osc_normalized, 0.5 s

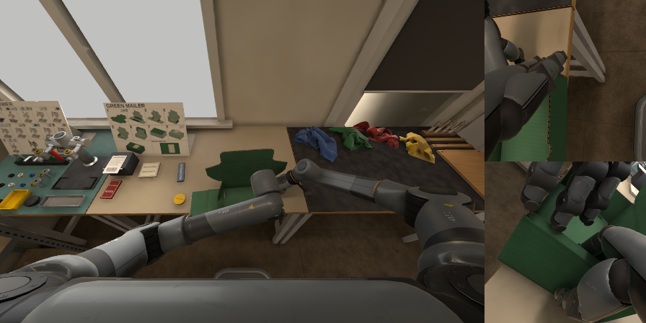R 477 -155 827, 1 1 -100, -4 100 1, 3, tips 17 47 120, 25 66 124, 6 67 123, -15 69 120. L 345 -75 926, -30 36 -88, -57 67 47, 28, tips 59 -103 74, 33 -142 97, 6 -153 101, -22 -144 97. Base. Head 0 52. Camera 125 0 1547, 62 0 -79, 0 -100 0

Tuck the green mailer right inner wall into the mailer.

[0.000, 0.000, 0.000, 0.000, 0.000, 0.000, 1.00, 0.000, 0.000, 0.000, 0.000, 0.000, 0.000, 0.000, 0.000, 0.000, 0.000, 0.000, 0.000, -0.004, 0.001, -0.037, -0.006, 0.009, 0.012, 0.42, 0.000, 0.000, 0.000, 0.000, 0.000, 0.000, 0.000, 0.000, 0.006, 0.000, 0.000, 0.000, 0.000, 0.000, 0.000, 0.000, 0.000]
